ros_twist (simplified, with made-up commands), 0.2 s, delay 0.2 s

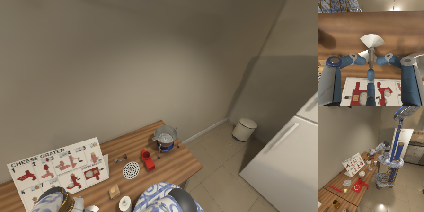R 308 371 91, 0 0 -100, 52 85 0, 28, tips 0 -22 132, 19 11 132, -19 11 133. Base. Camera 16 107 825, 71 -42 -57, -51 -86 0

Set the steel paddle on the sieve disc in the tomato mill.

twist: {linear: {x: 0.001, y: 0.002, z: -0.020}, angular: {x: 0.00, y: 0.00, z: 0.00}}
gripper: {position: 0.028}
thumb: {thumb_x: 0.000, thumb_y: 0.000, thumb_z: 0.000}
index: {index_x: 0.000, index_y: 0.000, index_z: 0.000}
middle: {middle_x: 0.000, middle_y: 0.000, middle_z: 0.000}
cmd_vel: {linear: {x: 0.000, y: 0.000}, angular: {z: 0.00}}
